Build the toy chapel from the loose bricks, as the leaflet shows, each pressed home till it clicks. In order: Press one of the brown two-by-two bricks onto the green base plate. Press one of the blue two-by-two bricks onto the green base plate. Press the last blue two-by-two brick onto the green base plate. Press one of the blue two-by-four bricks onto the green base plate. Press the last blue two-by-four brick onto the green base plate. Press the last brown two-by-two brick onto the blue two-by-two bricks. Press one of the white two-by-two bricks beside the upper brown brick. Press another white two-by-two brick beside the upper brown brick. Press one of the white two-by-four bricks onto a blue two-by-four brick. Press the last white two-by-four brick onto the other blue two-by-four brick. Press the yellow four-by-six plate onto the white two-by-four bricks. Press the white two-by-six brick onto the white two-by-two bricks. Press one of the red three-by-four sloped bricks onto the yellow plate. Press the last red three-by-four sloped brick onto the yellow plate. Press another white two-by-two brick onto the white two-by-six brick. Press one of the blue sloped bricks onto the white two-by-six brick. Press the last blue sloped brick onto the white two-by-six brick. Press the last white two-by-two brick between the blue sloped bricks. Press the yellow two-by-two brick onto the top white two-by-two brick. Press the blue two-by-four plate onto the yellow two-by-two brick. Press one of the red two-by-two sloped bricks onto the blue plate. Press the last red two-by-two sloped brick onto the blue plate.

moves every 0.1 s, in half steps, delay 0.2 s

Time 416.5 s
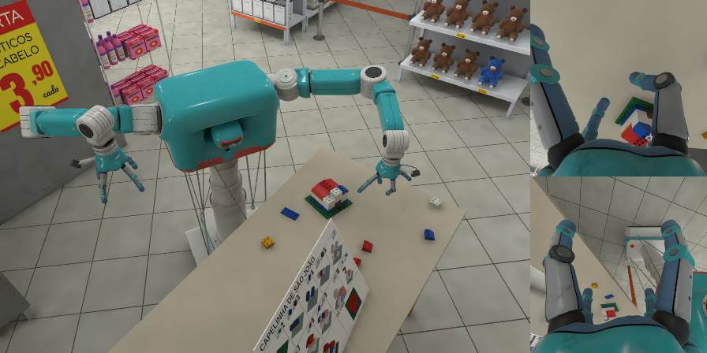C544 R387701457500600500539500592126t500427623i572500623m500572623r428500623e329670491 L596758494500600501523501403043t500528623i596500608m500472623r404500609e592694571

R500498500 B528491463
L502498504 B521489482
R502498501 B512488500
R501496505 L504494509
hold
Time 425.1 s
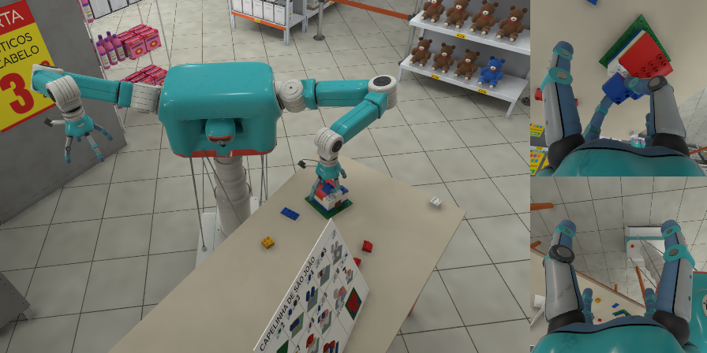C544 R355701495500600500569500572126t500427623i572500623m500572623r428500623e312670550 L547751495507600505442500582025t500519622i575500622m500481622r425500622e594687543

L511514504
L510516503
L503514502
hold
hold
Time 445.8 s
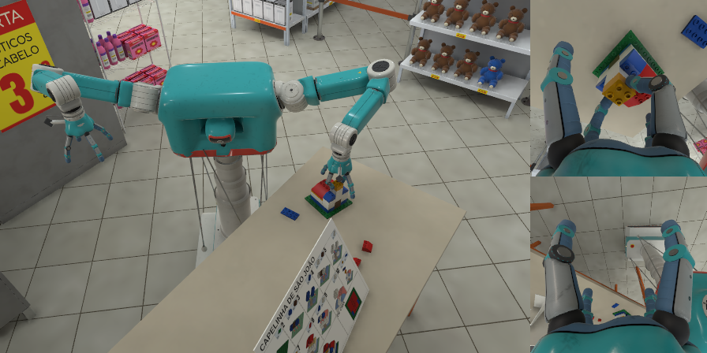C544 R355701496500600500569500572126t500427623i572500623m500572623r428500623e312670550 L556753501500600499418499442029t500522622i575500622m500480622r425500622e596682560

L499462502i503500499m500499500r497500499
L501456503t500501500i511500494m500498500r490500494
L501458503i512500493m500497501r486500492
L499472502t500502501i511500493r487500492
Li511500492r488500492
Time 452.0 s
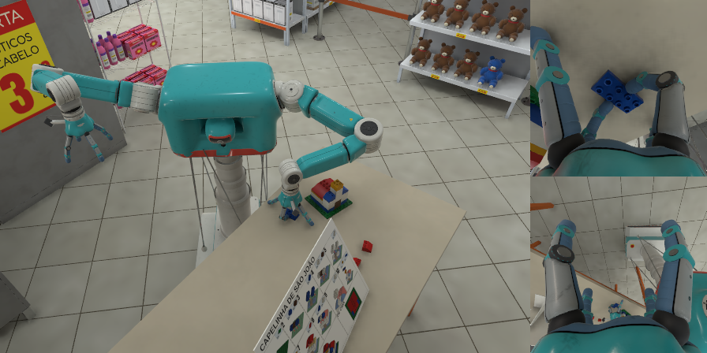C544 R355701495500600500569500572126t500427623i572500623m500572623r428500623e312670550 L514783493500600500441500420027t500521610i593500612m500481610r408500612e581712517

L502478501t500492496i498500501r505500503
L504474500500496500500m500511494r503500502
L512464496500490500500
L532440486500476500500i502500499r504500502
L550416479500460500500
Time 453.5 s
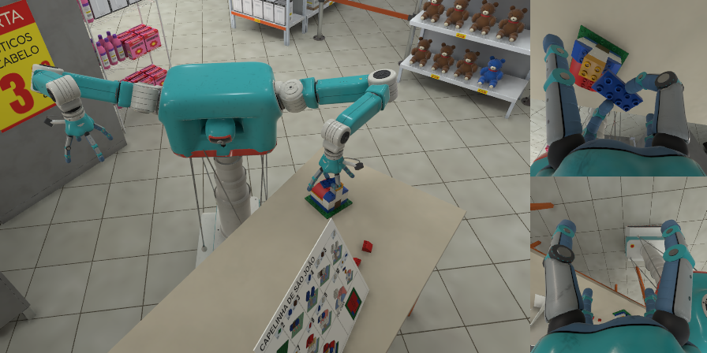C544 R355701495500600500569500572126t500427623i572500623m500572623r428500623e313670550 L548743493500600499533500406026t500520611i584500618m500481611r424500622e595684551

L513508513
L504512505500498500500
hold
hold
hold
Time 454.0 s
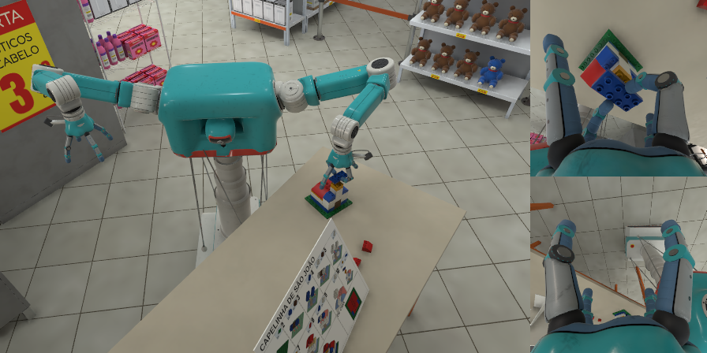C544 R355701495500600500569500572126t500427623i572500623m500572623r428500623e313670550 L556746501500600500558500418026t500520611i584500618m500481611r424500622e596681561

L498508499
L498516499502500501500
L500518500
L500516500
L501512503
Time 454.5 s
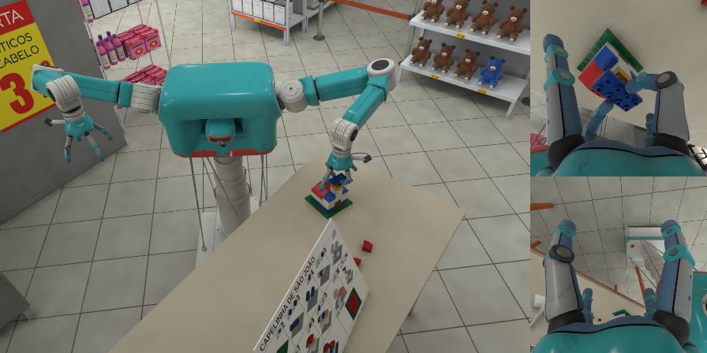C544 R355701495500600500569500572126t500427623i572500623m500572623r428500623e313670550 L555748501499600501558501418026t500520611i584500618m500481611r424500622e596681560

L501506503
L499502502
L497500501
L498498499
L501500498
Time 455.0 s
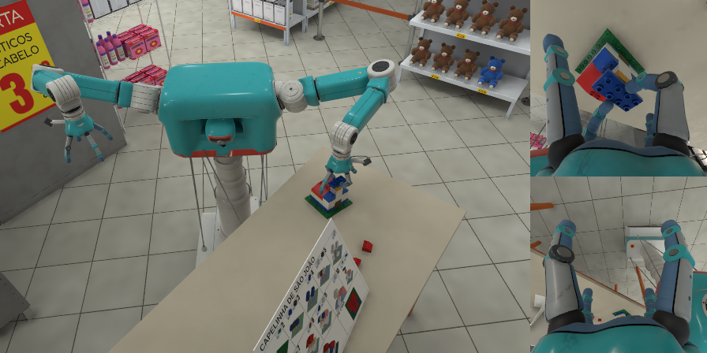C544 R355701496500600500569500572126t500427623i572500623m500572623r428500623e313670550 L555751501499600501558501418026t500520611i584500618m500481611r424500622e596682559

L503502499
L501506503
L501512503
L501516503502500501500
L501518503
L500518504
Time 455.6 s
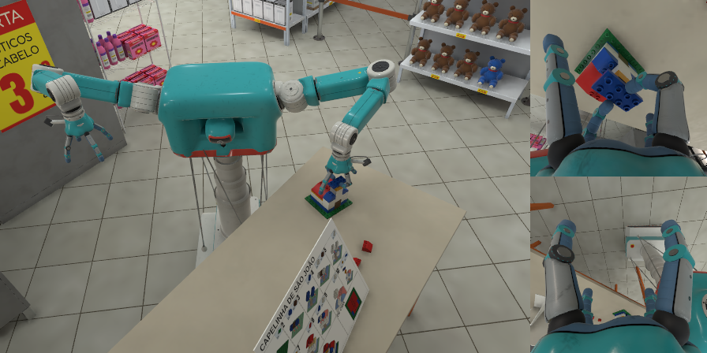C544 R355701496500600500569500572126t500427623i572500623m500572623r428500623e312670550 L555752501499600500558501418026t500521610i584500618m500481610r424500622e596682559

hold
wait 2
L501508503t500496499m500506498
L502502501500500500500t500500501m500501500
L502498501t500502500m500499500
L502494501m500498500
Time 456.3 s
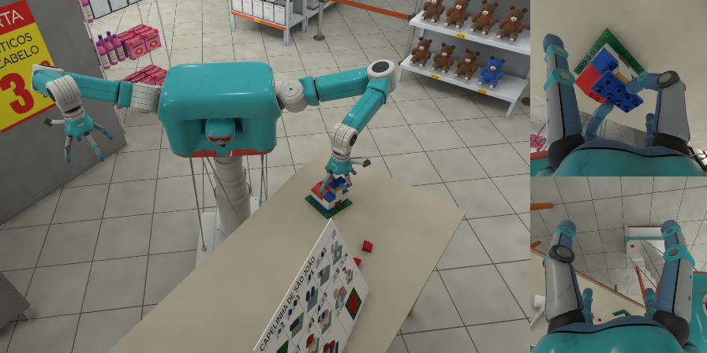C544 R355701496500600500569500572126t500427623i572500623m500572623r428500623e312670550 L555752501499600500558501418027t500521609i584500618m500481609r424500622e596682559

hold
L500490500i503500498m500498501r494500497
L500476500t500501501i507500494m500497501r488500493
L499462502m500497502r487500492
L499456502t500501502i505500496r489500493
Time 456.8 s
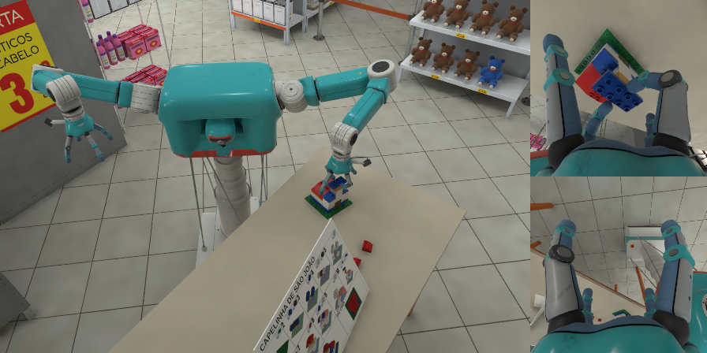C544 R355701495500600500569500572126t500427623i572500623m500572623r428500623e313670550 L556752501499600500558501418031t500523609i585500618m500479609r423500622e596682559

L499458502r490500493
L499474502i510500492r492500494
hold
Li507500494
hold
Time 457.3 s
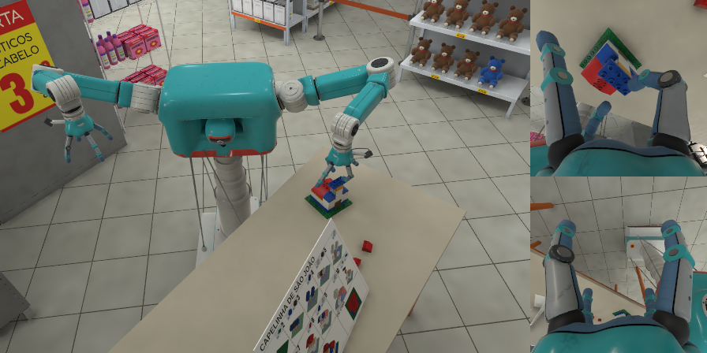C544 R355701496500600500569500572126t500427623i572500623m500572623r428500623e313670550 L555743501499600500558501418035t500524611i589500614m500476611r406500611e596680561

Lr499500499
Li502500498
Lt500502501m500497502
Lt500512509m500487509
Lt500525513m500470514
Lt500538511m500461511
Lt500533504m500465503
Lt500525499m500477499
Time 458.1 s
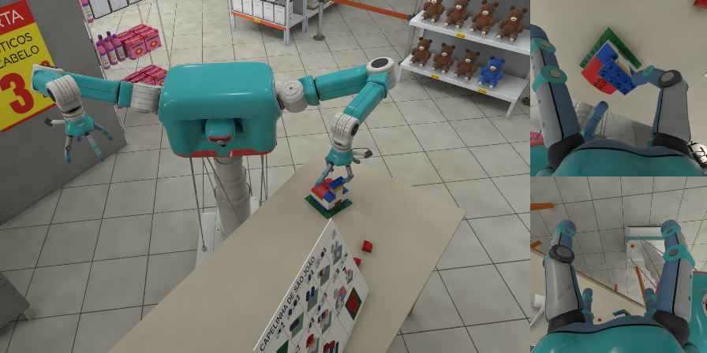C544 R355701495500600500569500572126t500427623i572500623m500572623r428500623e313670550 L555743501499600500558501418058t500536620i595500610m500464620r405500610e596680561

L502496501t500512498m500489498
hold
hold
L502488497500502500500t500492500i501500499m500508500
L504478489500506500500t500488500m500512500
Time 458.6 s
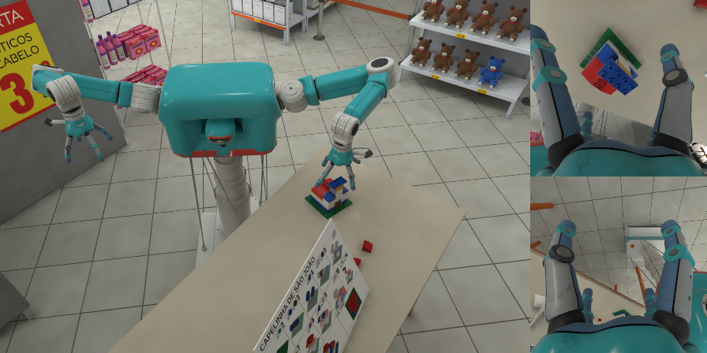C544 R355701495500600500569500572126t500427623i572500623m500572623r428500623e313670550 L556742501499600500558501418126t500572624i595500610m500428624r405500610e596680561

L510482480500512500500t500489499
L515492472500518500500t500491499m500510499
L516496465500522500500t500494499i502500498m500510499
L516498463500522500500t500495500m500511500
L516498463500522500500t500495500m500512500
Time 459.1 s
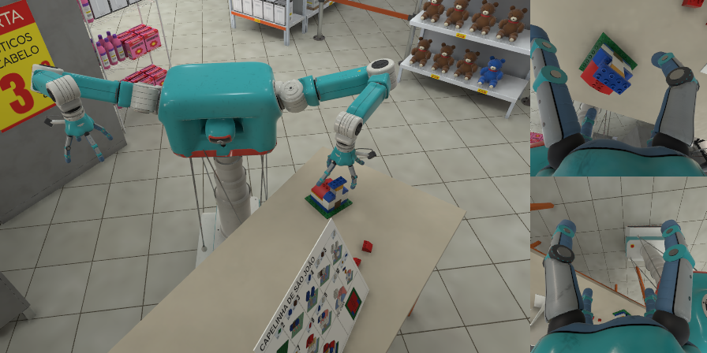C544 R355701496500600500569500572126t500427623i572500623m500572623r428500623e313670550 L558740497499600500551501414105t500559623i594500610m500440624r405500610e596681558

L517498464498522499500t500494500m500512500
L517498464498522499500t500492500m500512500
L517498464500522500500t500492500m500512500e494504471
L516498463500524500500t500492500m500512500
L516496463498524499500t500493500m500511500
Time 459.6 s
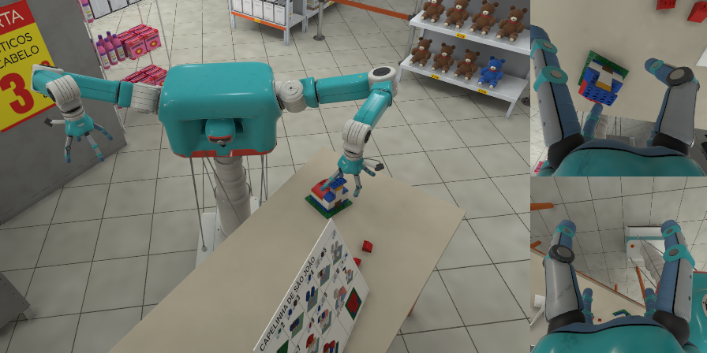C544 R355701496500600500569500572126t500427623i572500623m500572623r428500623e313670550 L562740487499600500532501405079t500550623i594500611m500457623r405500610e595684551

L517496464498522499500t500489500m500505500
L517496464499522497500t500488500m500504500
L517498464501522498500t500489500
L516498463500522500500t500498499i502500498m500507498r499500499
L517498464500522500500t500498500m500501500
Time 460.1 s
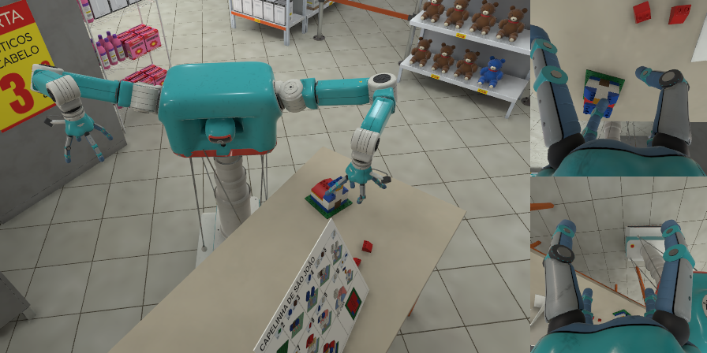C544 R355701496500600500569500572126t500427623i572500623m500572623r428500623e312670550 L567740476500600500511500401053t500536623i594500611m500470623r405500610e594686543

L517500464498522499500t500497499m500504499
L517512464498522499500t500491498i500500499m500509497r501500501
L517530464500524500500t500499500i503500498m500501500r498500498
L518560462500524500500t500501501i502500498m500496501
L517586461498522499500i502500498
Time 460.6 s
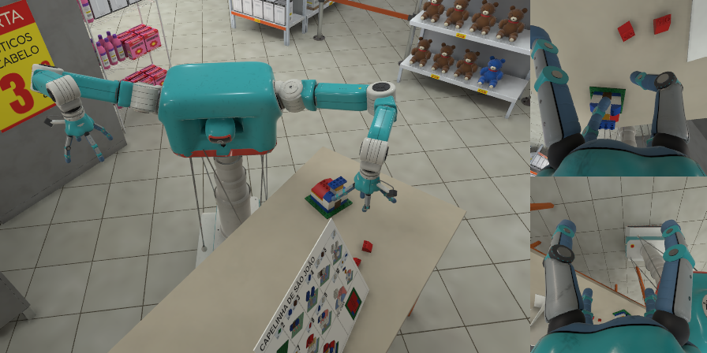C544 R355701495500600500569500572126t500427623i572500623m500572623r428500623e312670550 L571741466500600500490500401039t500528622i593500611m500476622r406500610e592689536

L515600464498520499500i503500497
L514596469498520499500
L512572477498516499500i506500495
L507544485500508500500
L503518495500504500500i503500497
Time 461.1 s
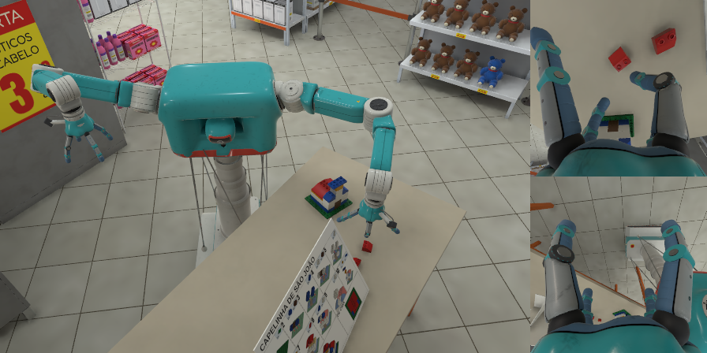C544 R355701495500600500569500572126t500427623i572500623m500572623r428500623e312670550 L576763456500600500470500405043t500529623i592500612m500472623r405500610e588700527

Li502500498
hold
Li502500498
L498500499i503500497
L498508496500502500500
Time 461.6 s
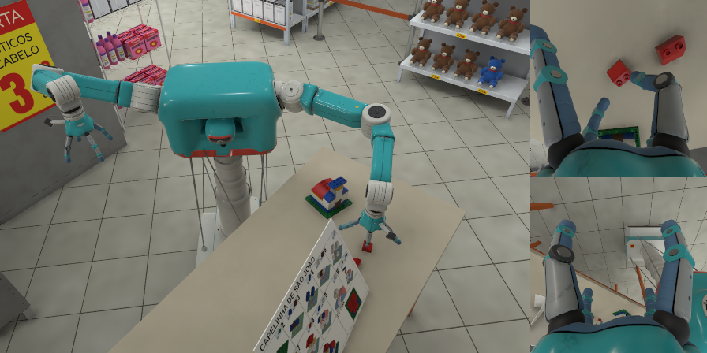C544 R355701495500600500569500572126t500427623i572500623m500572623r428500623e312670550 L577769454500600500466500406044t500529623i594500610m500472623r405500610e587703525

L496518495500504500500
L497526498
L498528499
L500524500
L500518500t500496500i502500498m500504500
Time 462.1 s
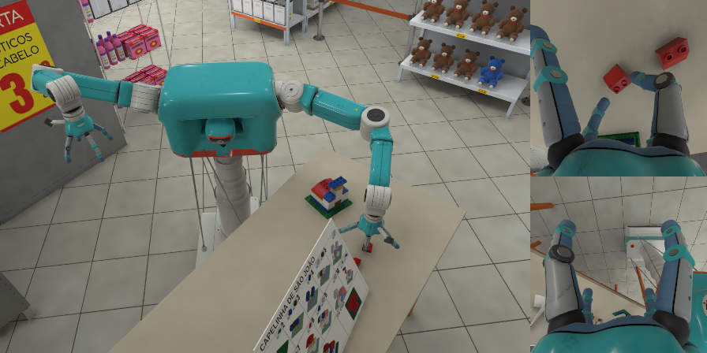C544 R355701495500600500569500572126t500427623i572500623m500572623r428500623e312670550 L576774453500600500464500407044t500529623i594500610m500472623r405500610e586705524

L501510503t500495500
L501504503t500495500m500505500
Lt500495500m500505500
L500498500t500495500m500505500
Lt500495500m500505500
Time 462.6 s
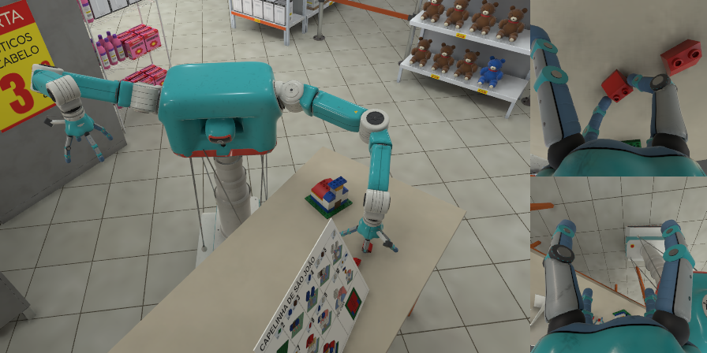C544 R355701495500600500569500572126t500427623i572500623m500572623r428500623e312670550 L576778453500600500464500407035t500524623i594500611m500476623r405500610e586708523

L499496502t500495500m500502500
L499486502t500491496i501500499m500514494r500500499
L499472506500498500500t500481489i499500501m500528483r502500502
L492450521500488500500t500475483i496500503m500537472r504500504
L485430540498478499500i495500504m500536474r505500504
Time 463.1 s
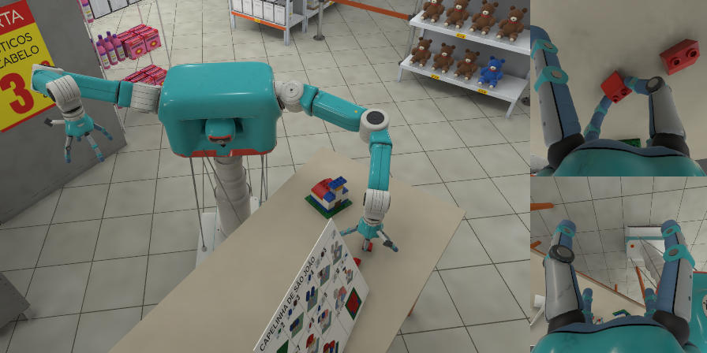C544 R355701495500600500569500572126t500427623i572500623m500572623r428500623e312670550 L576777453500600500464500407027t500519623i593500611m500479623r406500611e586707523

L479412566497462501500t500475484i495500504m500537474r505500504
L471404587499450502500i494500504r505500504e533432573
L464400602501444503500i496500503
L462406606502442501500
L461414607502440501500i497500502r502500501
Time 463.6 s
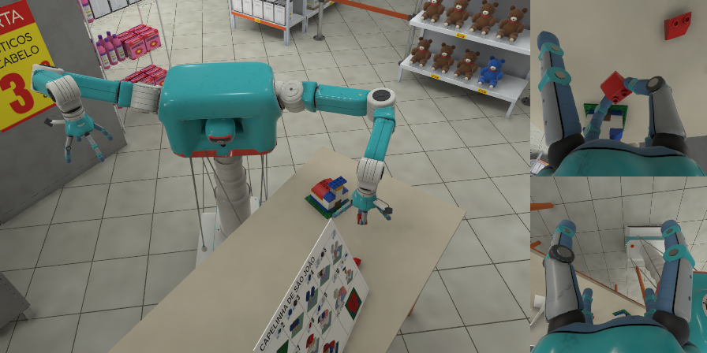C544 R355701496500600500569500572126t500427623i572500623m500572623r428500623e313670550 L570756469500600499494499400025t500518622i586500617m500480622r413500616e592695535

L463430604502440501500i499500501
L465452596501444503500
L470474585501452503500r503500502
L477492561502466501500
L486502538502478501500
